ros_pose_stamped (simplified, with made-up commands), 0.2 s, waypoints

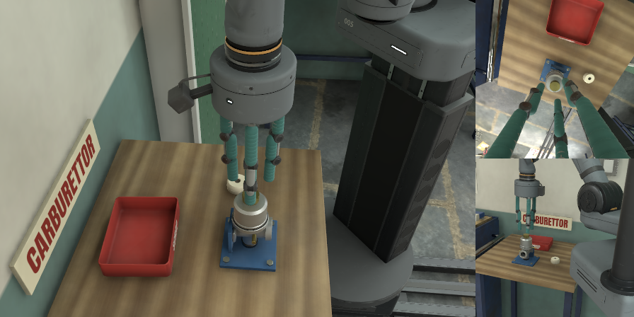R 547 191 157, 0 1 -100, 41 -91 0, 46. Base. Camera 808 557 619, -40 -61 -68, -83 55 0
pose: {position: {x: 0.5467, y: 0.1910, z: 0.1568}, orientation: {x: -0.978, y: -0.210, z: -0.001, w: 0.003}}
gripper: {position: 0.0456}
base: {forward: 0.0000, left: 0.0000, turn_left: 0.000}

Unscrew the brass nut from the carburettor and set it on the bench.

pose: {position: {x: 0.5468, y: 0.1910, z: 0.1543}, orientation: {x: -0.978, y: -0.210, z: -0.001, w: 0.003}}
